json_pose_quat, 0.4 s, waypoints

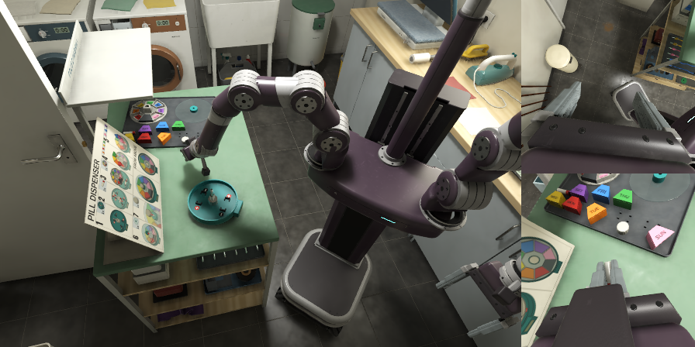R 185 -682 74, -21 -66 -72, -95 31 -1, 12. L 350 258 308, 33 -28 -90, -64 -77 1, 94. Base. Camera 759 -30 1009, -54 -30 -79, -53 85 4
{"right": {"position": [0.185, -0.682, 0.074], "rotation": [0.299, 0.545, -0.751, 0.222], "gripper": 0.012}, "left": {"position": [0.350, 0.258, 0.308], "rotation": [0.080, 0.918, -0.329, 0.208], "gripper": 0.094}, "base": [0.000, 0.000, 0.000]}

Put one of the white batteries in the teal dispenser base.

{"right": {"position": [0.235, -0.614, 0.078], "rotation": [0.341, 0.359, -0.856, 0.148], "gripper": 0.000}}
